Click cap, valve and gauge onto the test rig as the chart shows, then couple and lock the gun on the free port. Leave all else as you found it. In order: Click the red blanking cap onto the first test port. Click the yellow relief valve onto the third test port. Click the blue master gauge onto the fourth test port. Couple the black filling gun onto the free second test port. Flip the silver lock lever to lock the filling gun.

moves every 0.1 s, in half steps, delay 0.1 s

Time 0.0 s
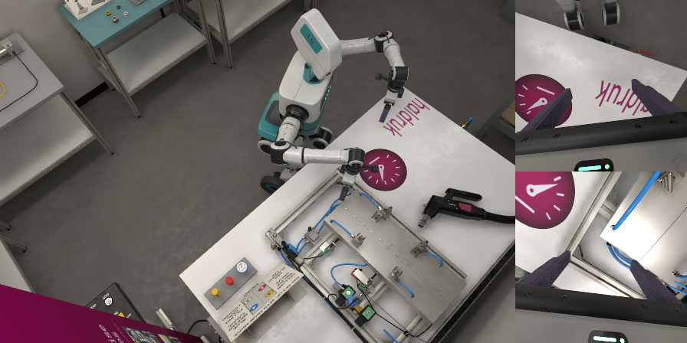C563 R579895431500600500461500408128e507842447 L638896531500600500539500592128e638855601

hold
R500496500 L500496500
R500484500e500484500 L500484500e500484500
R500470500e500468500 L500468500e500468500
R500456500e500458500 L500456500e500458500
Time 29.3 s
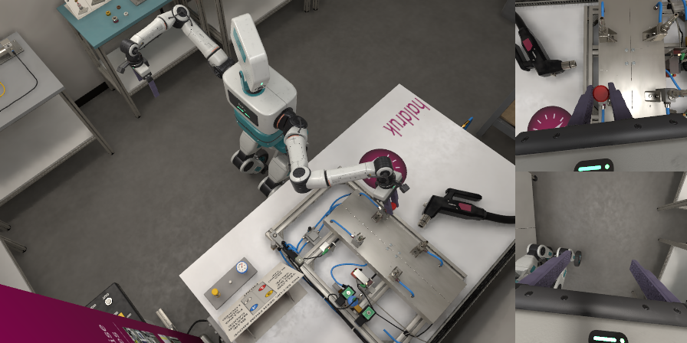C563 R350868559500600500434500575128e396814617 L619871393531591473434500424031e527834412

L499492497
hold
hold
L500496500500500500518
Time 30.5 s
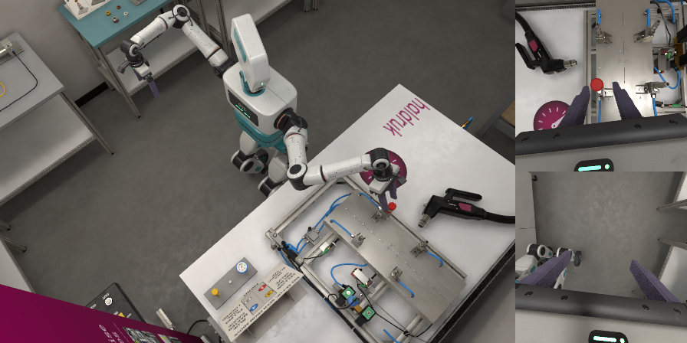C563 R350868559500600500434500575128e396814617 L611857394531591472434500425049e524829414

L395482460498504493500
L391492454497504492500
L392496452496506494500e402524522
L390500451496508494500e404518532
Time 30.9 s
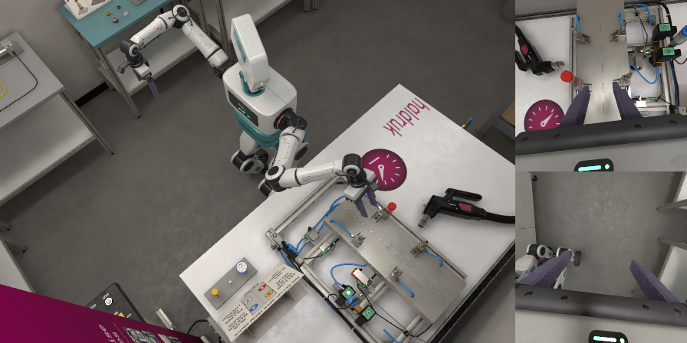C563 R350868559500600500434500575128e396814617 L588854385536588469431503427049e504834415

L389504453496506494500e412528533
L392508452496506494500e425544529
L393512450496508494500
L393514450494510493500
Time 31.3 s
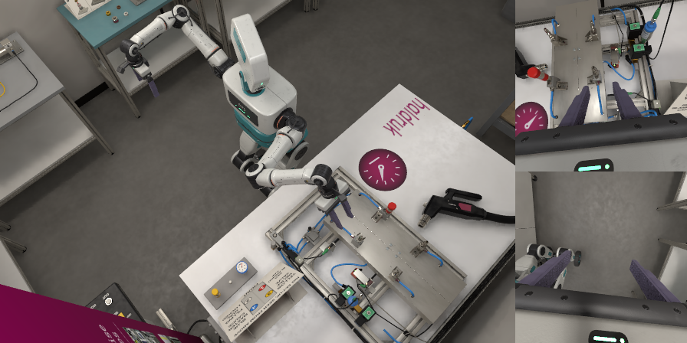C563 R350868559500600500434500575128e396814617 L564855374539585464428504431049e484841422

L391516449491510495500
L393520450493510495500
L393524450493512495500
L393526450491512495500
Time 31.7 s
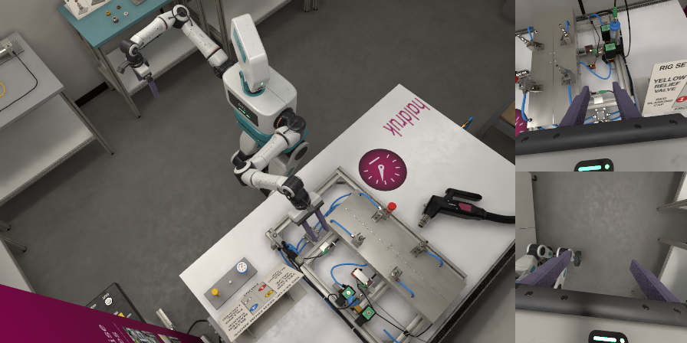C563 R350868559500600500434500575128e396814617 L540859363540581457423504436049e471851429

L393528450491512495500
L395530451491514495500e476544529
L395532451491514495500e485550522
L395534451491514495500e487544523
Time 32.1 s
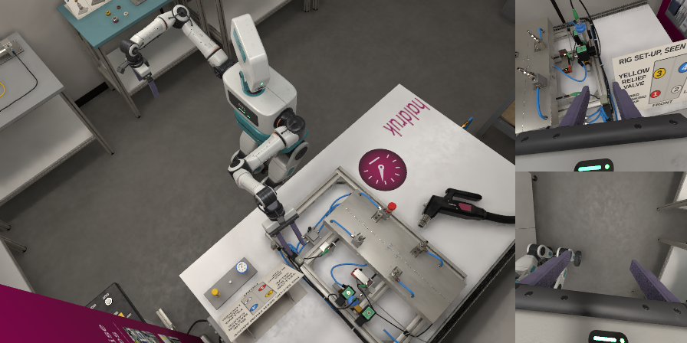C563 R350868559500600500434500575128e396814617 L516865352539576448418504443049e464861437

L392534452491514496500e486532525
L393536455491516496500e490530522
L392538456489516496500e490528520
L392540458488518498500
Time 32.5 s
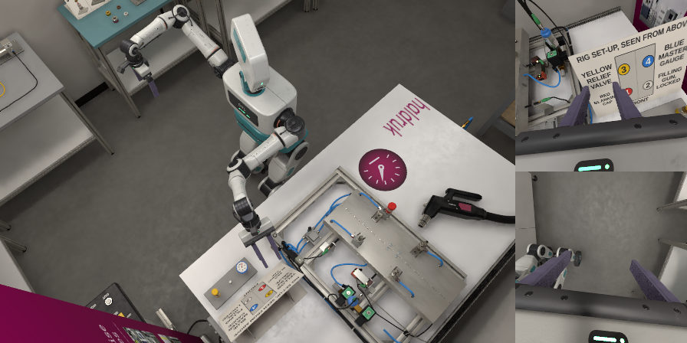C563 R350868559500600500434500575128e396814617 L493873341537571440412504452049e462869442

L391542460490518498500
L392542463490518498500
L391544467488520498500
L390546475487520499500
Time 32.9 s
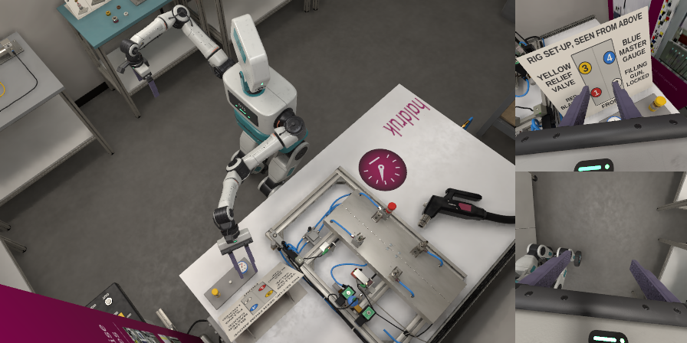C563 R350868559500600500434500575128e396814617 L469882333530565430407503464049e460874445

L390546479487520499500
L392546486487522499500
L397544495487522499500
L412538500487520501500
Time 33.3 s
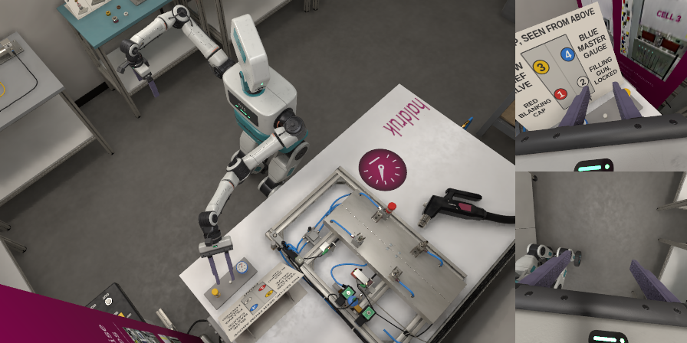C563 R350868559500600500434500575128e396814617 L448892329520559422403502476049e460878447

L434528505489516502500
L464514503
hold
L501500498500502500500
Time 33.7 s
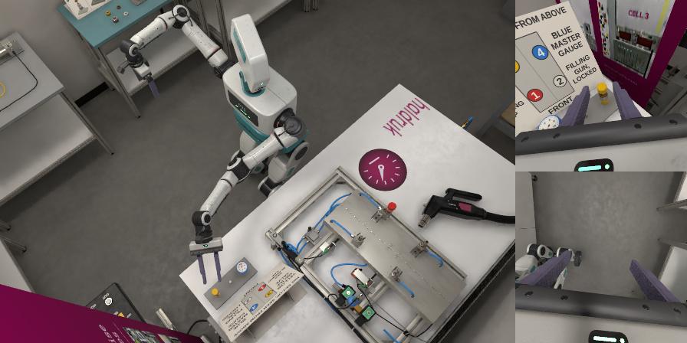C563 R350868559500600500434500575128e396814617 L433898330511553416401500486049e460882450

hold
hold
L503520482
L504538463
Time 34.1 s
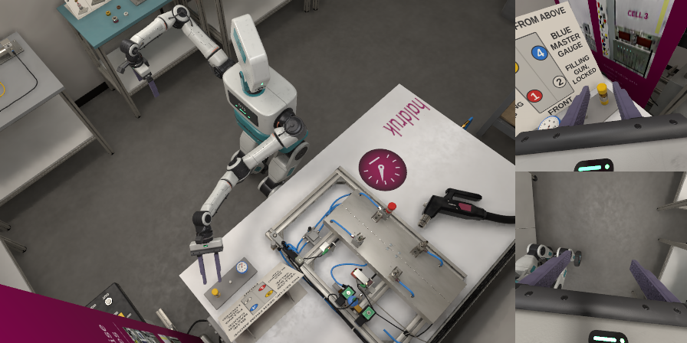C563 R350868559500600500434500575128e396814617 L433898329511553416401500487049e460882450

L507548453
L506546455
L505538464
L503528471
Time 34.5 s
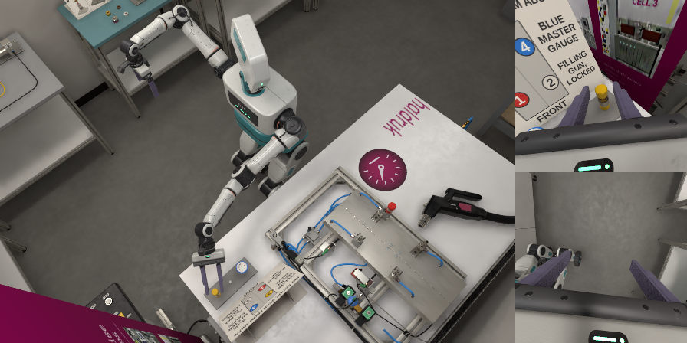C563 R350868559500600500434500575128e396814617 L434908320511553416401500487049e465881441

L500516483
L500504494
hold
hold
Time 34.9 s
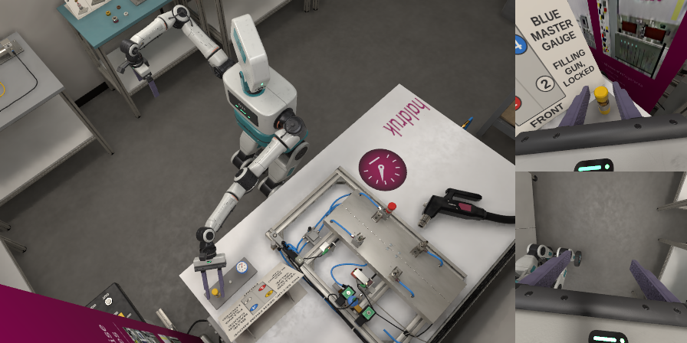C563 R350868559500600500434500575128e396814617 L435912316511553416401500487049e469879436

L499500502500500500460
L500500500500500500460
L500500500500500500460
L500500500500500500460
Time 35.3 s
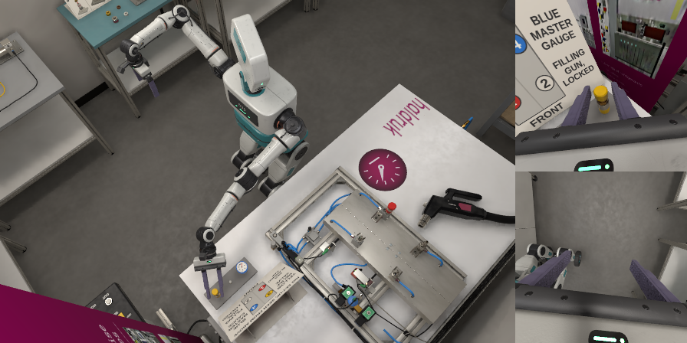C563 R350868559500600500434500575128e396814617 L435912316511553416401500487033e468879436

L500500500500500500474
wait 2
L500492500
L500484500
L500468500
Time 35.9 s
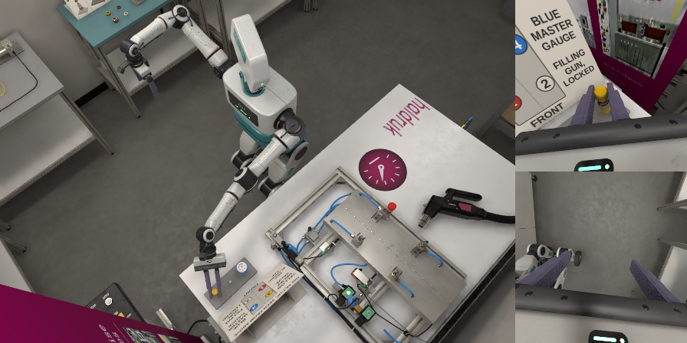C563 R350868559500600500434500575128e396814617 L435911316511553416401500487026e468879436

L504458501
L520440503502496501500
L540426507503492499500
L568424511503490499500
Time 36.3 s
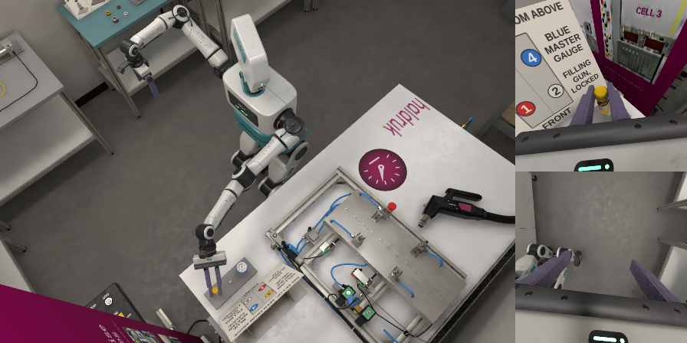C563 R350868559500600500434500575128e396814617 L436903317512554416401500486026e466877437

L592432516504488500500e489508517
L604438519504486500500e491504512
L607442522505486498500e493496508
L609448523505486498500
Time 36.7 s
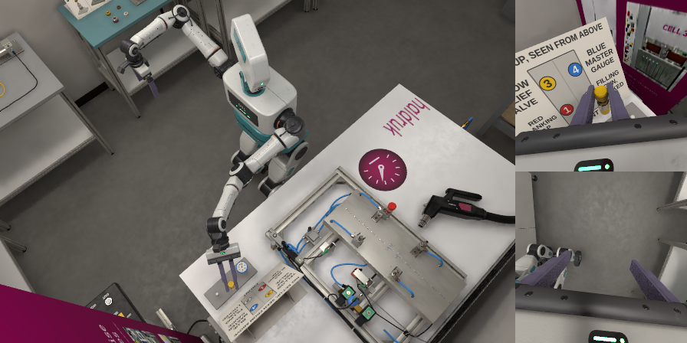C563 R350868559500600500434500575128e396814617 L458886321519557420403501477026e463876441

L612450522504486500500
L613452524504486500500
L613454524504486500500
L613456524504488500500
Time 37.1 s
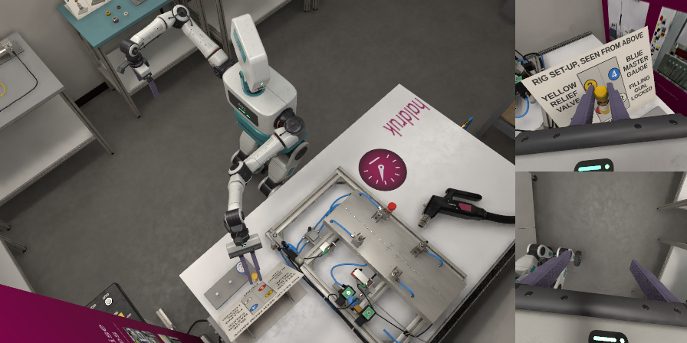C563 R350868559500600500434500575128e395814617 L479876325526559424405501469026e463875442

L615458525504488500500
L615460525503488499500
L615460523503488499500
L615464523503490499500
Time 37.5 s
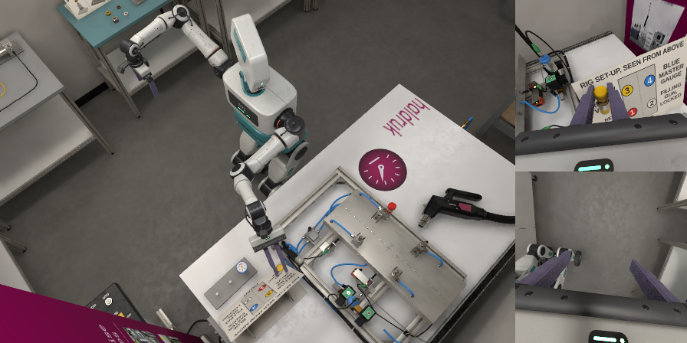C563 R350868559500600500434500575128e395814617 L507866332533561428408503460026e465871438

L616466521501490498500
L617472519500490500500e534482462
L618472517500490500500e542480456
L620474516500490500500
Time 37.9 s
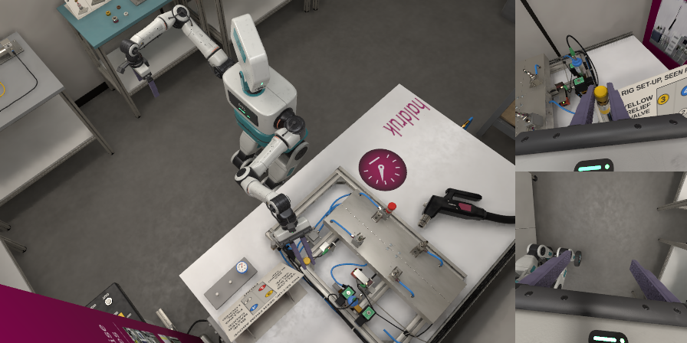C563 R350868559500600500434500575128e396814617 L533859336538562431411503454026e471866430

L618478515500490500500
L619480514498492499500
L619482514498492499500
L619484514498492499500
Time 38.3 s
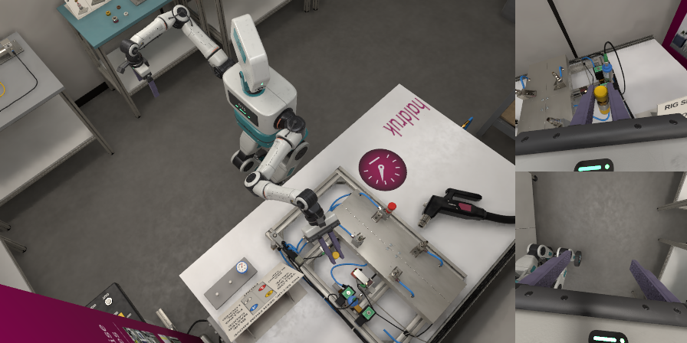C563 R350868559500600500434500575128e396814617 L559855340542562434415503448026e482860421

L618486515496492499500
L620486516496492499500
L620488516496494499500
L619490518496494499500
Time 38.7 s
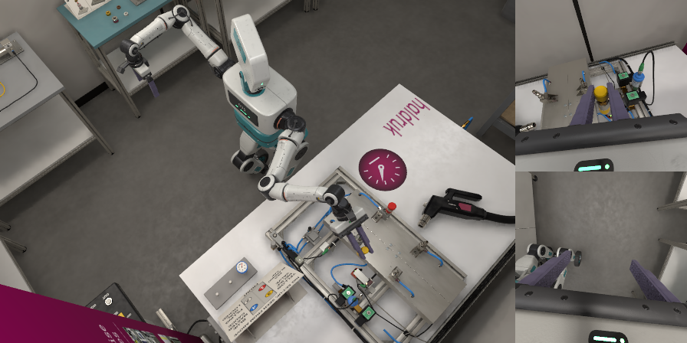C563 R350868559500600500434500575128e396814617 L586852343546561436418502443026e496853414

L619490520494494498500e578484481
L618492522495494496500e586488484
L618494522495494496500
L617494524494494498500
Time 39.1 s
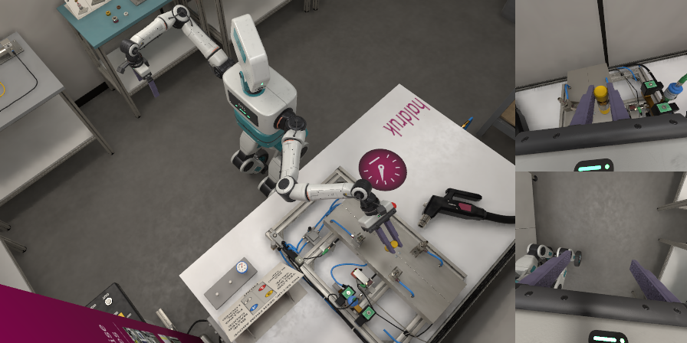C563 R350868559500600500434500575128e396814617 L613851348550558436420502440026e514849410

L617494526494494498500
L615494525495494496500
L608496525495496496500
L590496522494496498500
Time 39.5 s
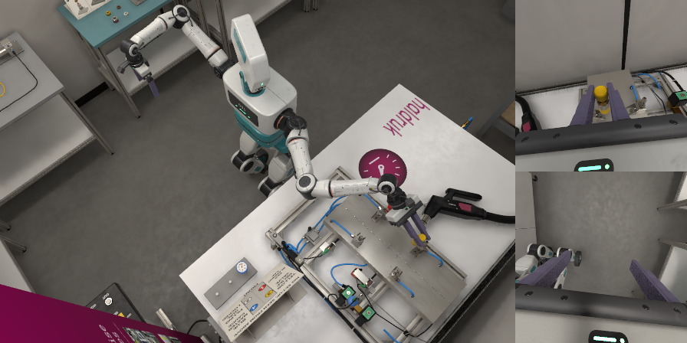C563 R350868559500600500434500575128e396814617 L638850353553556436423501436026e533845410

L569496516494496498500
L536496507
hold
L498498499499500497500
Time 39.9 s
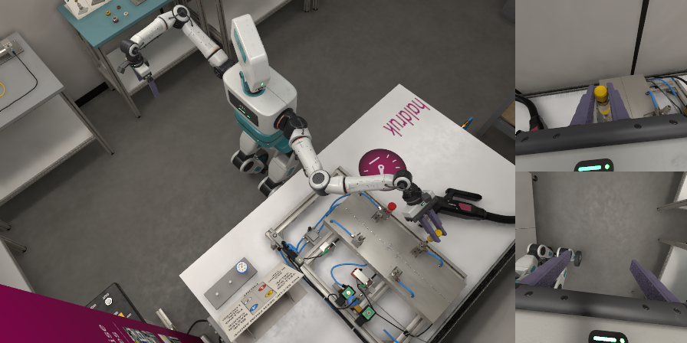C563 R350868559500600500434500575128e396814617 L651850356555554436424500435026e546844413

hold
hold
hold
hold
L498496499
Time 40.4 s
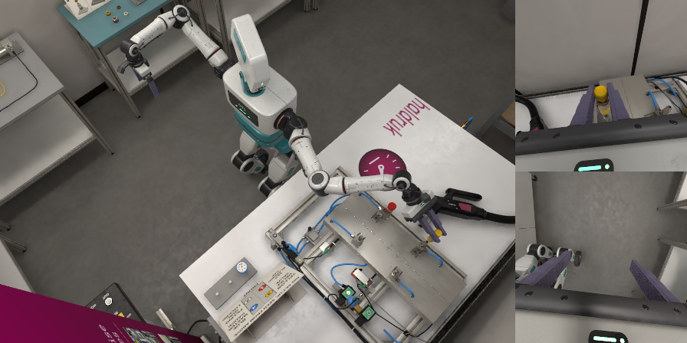C563 R350868559500600500434500575128e396814617 L651850356555553436424500435026e545844413

hold
hold
L499498502
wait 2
L500520500
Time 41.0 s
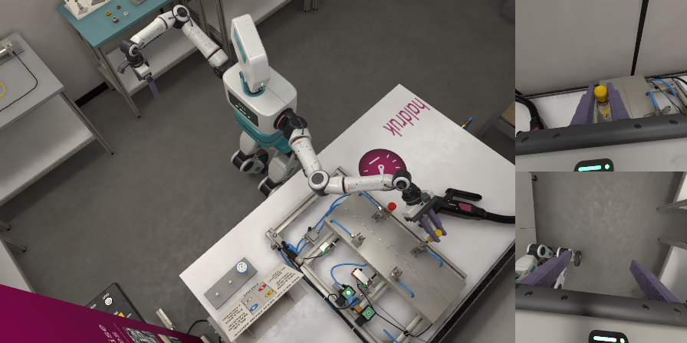C563 R350868559500600500434500575128e396814617 L650849356555553436424500435026e545844413

L500538500
L500540500
L500534500502500501500
L499528502
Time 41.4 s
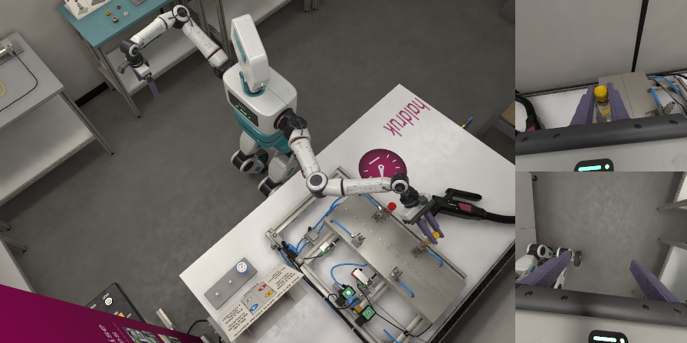C563 R350868559500600500434500575128e396814617 L651857356555553436424500435026e543846412

L499526502
L499530502
L498534499
L500534500
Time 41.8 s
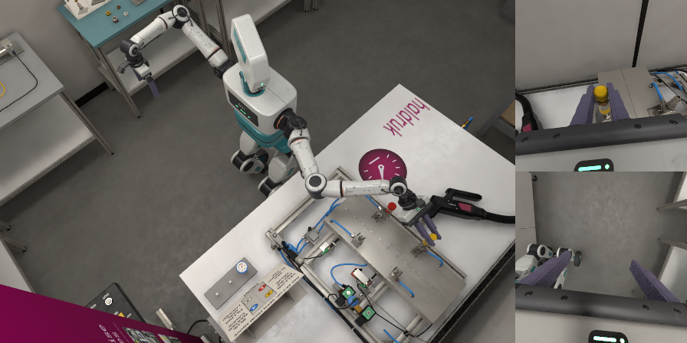C563 R350868559500600500434500575128e396814617 L651864356555553436424500435026e542847411

L500532500
L500540500
L500544500
L501550498
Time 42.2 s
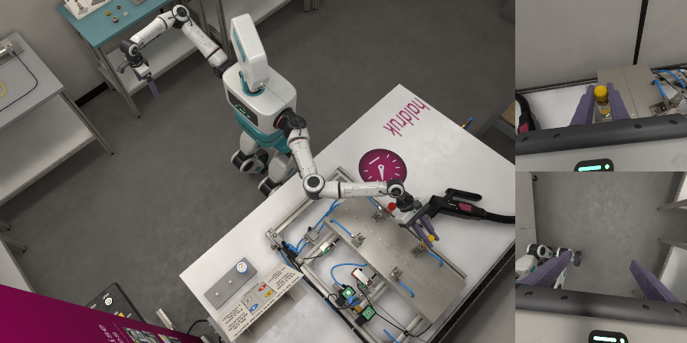C563 R349868560500600500434500575128e396814617 L650868356556551435424501435026e540849410

L501544496
L501534498
hold
hold
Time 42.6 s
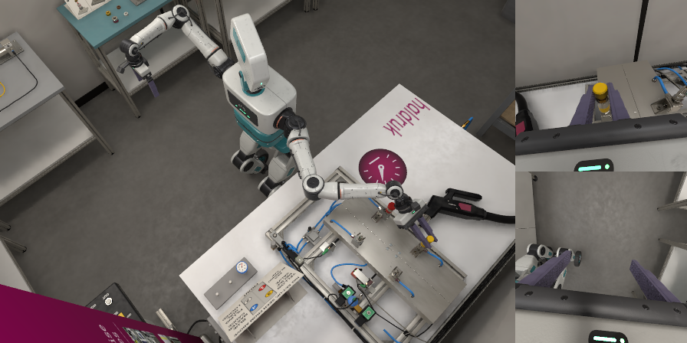C563 R349868560500600500434500575128e396814617 L650872356556551435424501435026e539850410

hold
L501514496
L501508496
L501500498
L501492498
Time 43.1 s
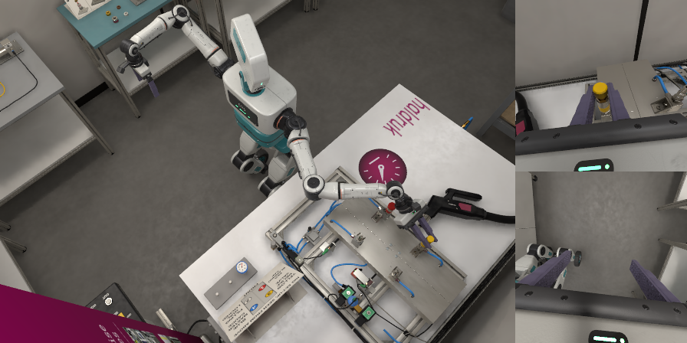C563 R350868559500600500434500575128e396814617 L650872356556553436424501435026e540850410

L501490498
hold
hold
L500494500498500499540
L497494501498500499540
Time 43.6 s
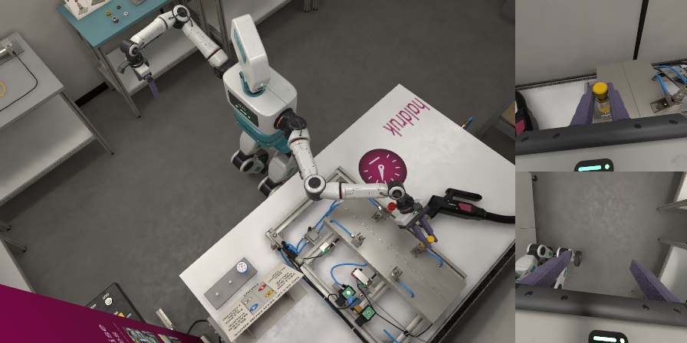C563 R350868559500600500434500575128e396814617 L651872356555554436424500435026e540849410

L493488508498500499540
L484482520498500499538
L477472527
L469458535
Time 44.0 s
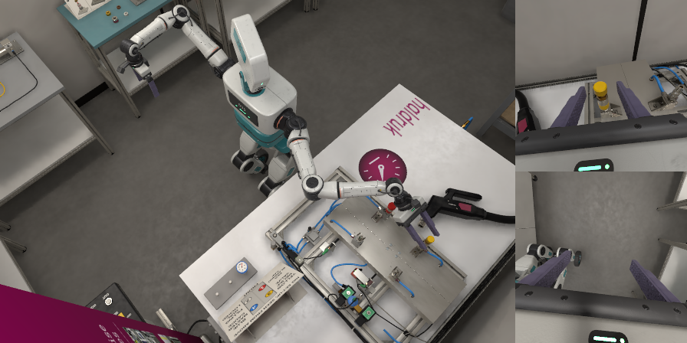C563 R350868559500600500434500575128e396814617 L648869359555553436424500435066e538849410

L458446542502502501500
L450440547506502502500e473490498
L434434550507502503500e464486499
L419432550507504505500e459478501
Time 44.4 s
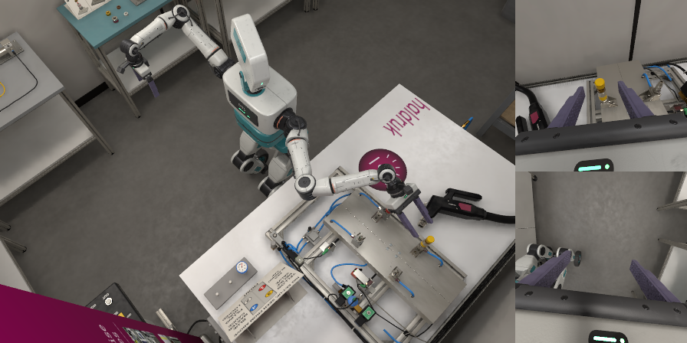C563 R350868559500600500434500575128e396814617 L638856368554555436424501436072e532846410

L407434546509504505500
L403438542511504504500
L395446534511502504500
L389456528510500502500
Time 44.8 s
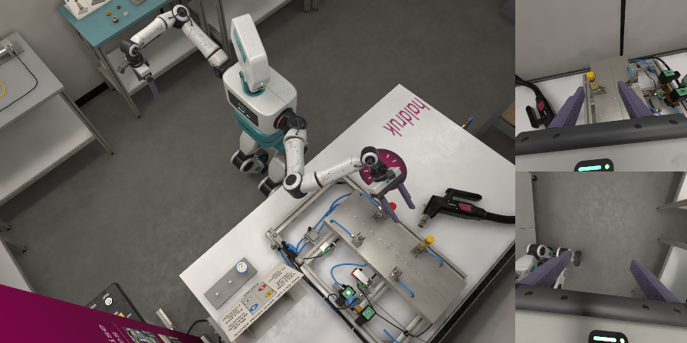C563 R350868559500600500434500575128e396814617 L617842378551560438422503438072e521842410

L384464522508500501500
L382474517506500500500e414506518
L380482512507498498500e402512527
L378490506505496498500
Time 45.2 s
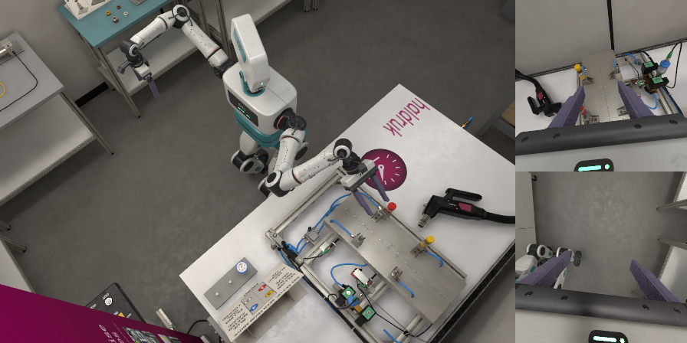C563 R350868559500600500434500575128e396814617 L592835382552562441422506438072e504842413

L378500500503496497500e405544536
L377510496502496494500e399546551
L379516492502496494500
L380520488500498496500
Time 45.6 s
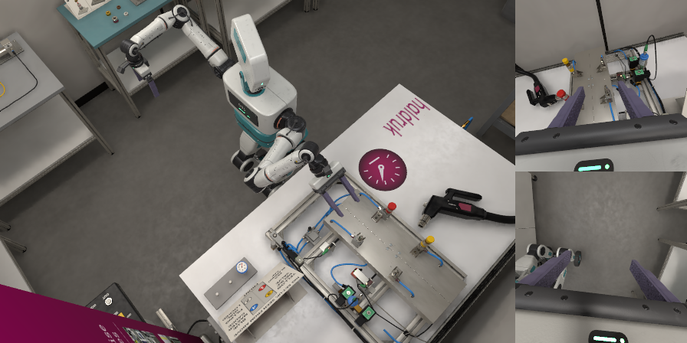C563 R350868559500600500434500575128e396814617 L565835382556561444424510436072e482850421

L384530483499498497500
L386538480497500497500
L387544476497502497500
L390548475497502497500
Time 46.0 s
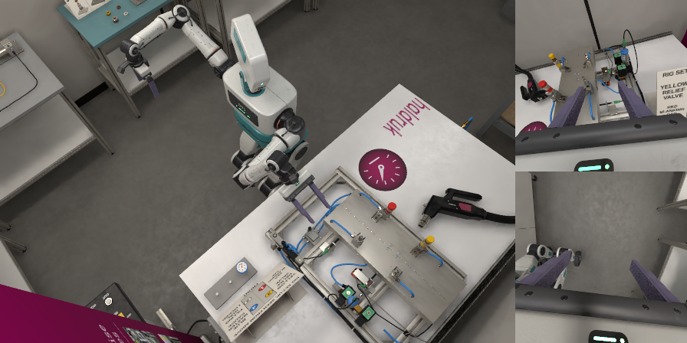C563 R350868559500600500434500575128e396814617 L539842378558558443425511435072e469866433

L393552472495502496500e481570550
L396558469494504498500e488564547
L398562465496506500500e498560538
L400564466496508500500e505556532
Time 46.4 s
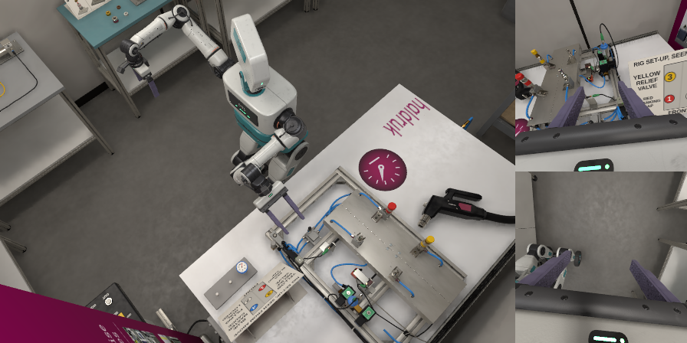C563 R350868559500600500434500575128e396814617 L516854371559554440424511436072e464882444

L402570465496508500500
L402572465497510503500
L404572465496510505500
L406574466496512505500e512534518
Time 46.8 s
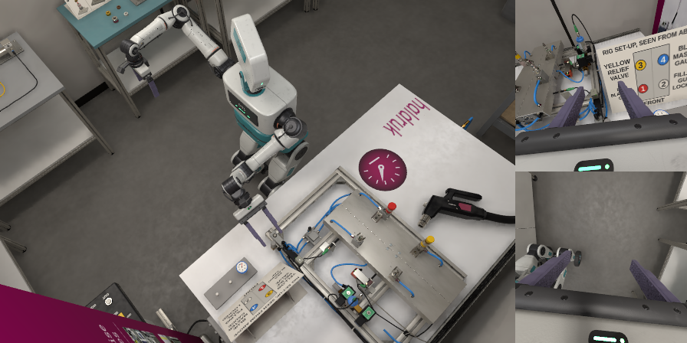C563 R350868559500600500434500575128e396814617 L497867364556552435421509439072e464893452

L405578468496514505500e521538508
L406580470498512506500e513528511
L407578475498514506500e509522510
L411572481498514506500e509518510
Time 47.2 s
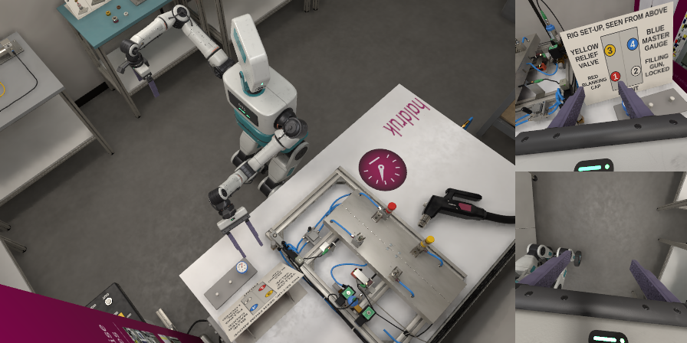C563 R350868559500600500434500575128e396814617 L473887357547552429416504447072e466900455

L426562487498512506500e509516505
L441548492500510506500e514514497
L469526497500506504500e513512494
L492508499
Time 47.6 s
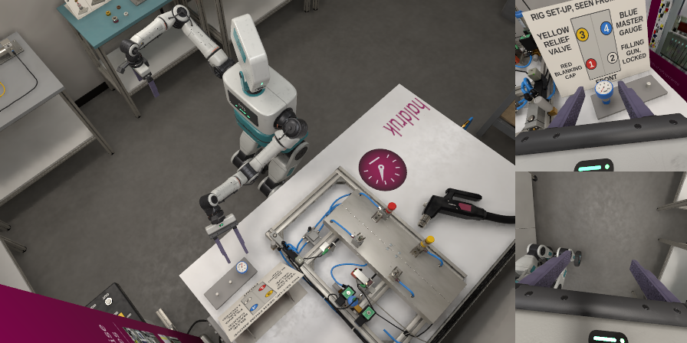C563 R350868559500600500434500575128e396814617 L458899354540553425412501453072e469903456

hold
hold
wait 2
L503500499
hold
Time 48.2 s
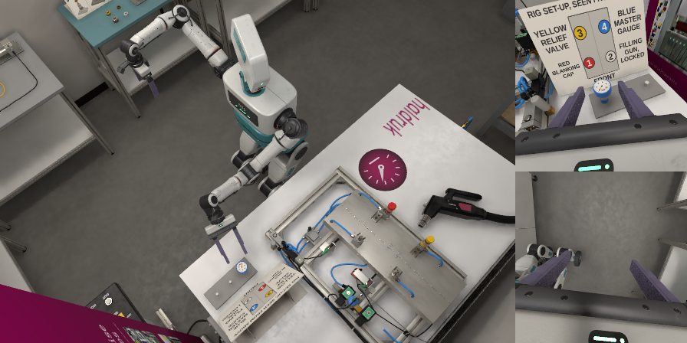C563 R350868559500600500434500575128e396814617 L458899354539553425411500454072e469904455

hold
hold
L508520484
L516540465
L518548458
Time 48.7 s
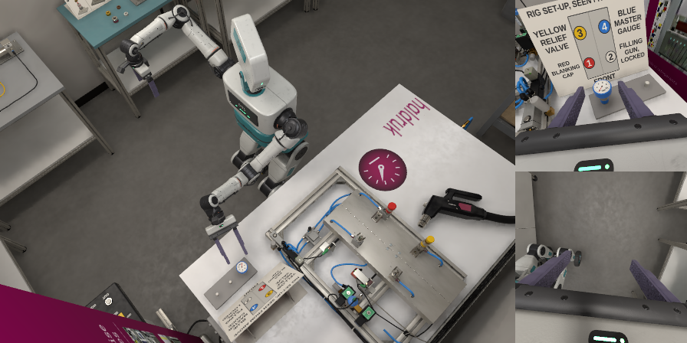C563 R350868559500600500434500575128e396814617 L459901353539553425411500453072e470904455

L520546459
L517540466
L514532475
L507516488
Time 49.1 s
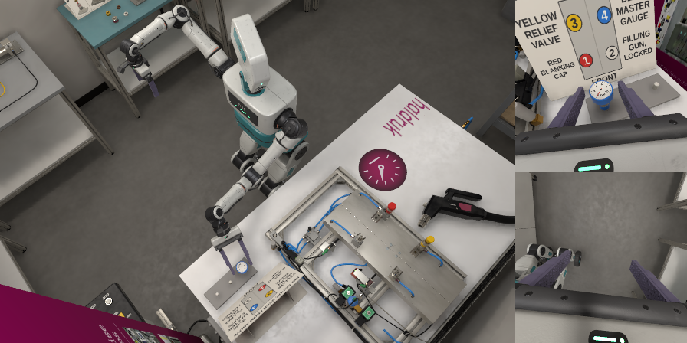C563 R350868559500600500434500575128e396814617 L463910345540553425412500453072e474906451

L501504496
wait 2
L500500500500500500460
L500500500500500500460
L500500500500500500460
